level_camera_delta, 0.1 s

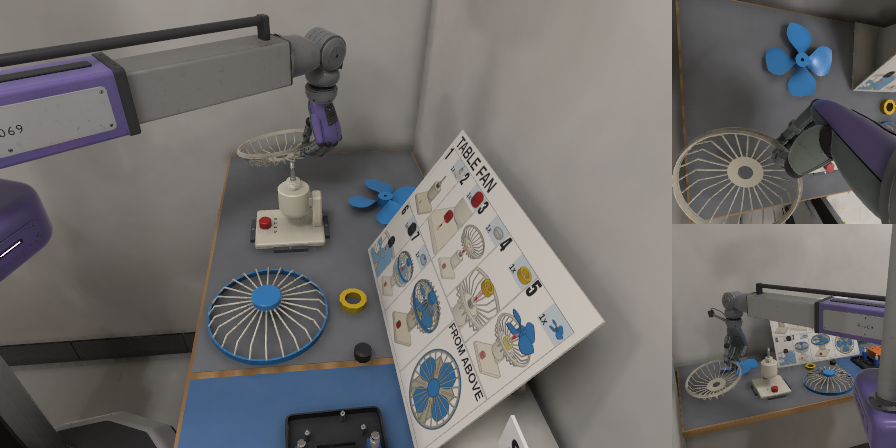R -56 472 907, -56 74 36, 62 67 -41, 1, tips 16 37 121, 20 54 121, 5 52 122, -12 52 119, -27 56 107. Camera 596, 1 61 79, 100 -1 0

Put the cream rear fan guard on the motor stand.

R499470488500503501499t500518492i500490496m500498499r500499499l500499500
